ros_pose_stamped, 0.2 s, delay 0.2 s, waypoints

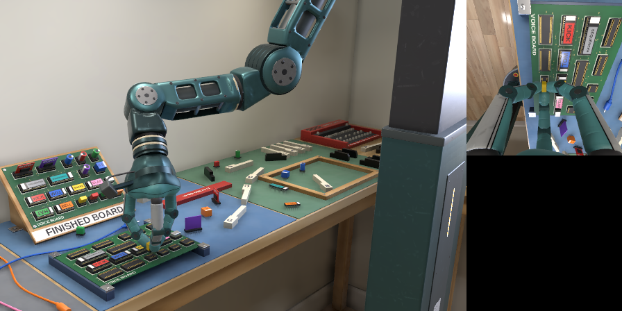R 222 404 51, 0 0 -100, 82 -57 0, 5, tips 0 -12 152, 10 6 152, -7 4 150. Base. Camera -404 1022 469, 57 -77 -28, -80 -60 2
pose: {position: {x: 0.2223, y: 0.4043, z: 0.0514}, orientation: {x: 0.887, y: 0.461, z: 0.002, w: 0.000}}
gripper: {position: 0.0050}
thumb: {thumb_x: 0.0000, thumb_y: -0.0123, thumb_z: 0.1518}
index: {index_x: 0.0104, index_y: 0.0060, index_z: 0.1516}
middle: {middle_x: -0.0070, middle_y: 0.0041, middle_z: 0.1504}
base: {forward: 0.0000, left: 0.0000, turn_left: 0.000}

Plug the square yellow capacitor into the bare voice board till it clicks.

pose: {position: {x: 0.2230, y: 0.4023, z: 0.0411}, orientation: {x: 0.887, y: 0.461, z: 0.015, w: -0.027}}
gripper: {position: 0.0000}
thumb: {thumb_x: 0.0000, thumb_y: -0.0078, thumb_z: 0.1497}
index: {index_x: 0.0057, index_y: 0.0019, index_z: 0.1483}
middle: {middle_x: -0.0023, middle_y: 0.0014, middle_z: 0.1477}
base: {forward: -0.0002, left: 0.0000, turn_left: 0.000}
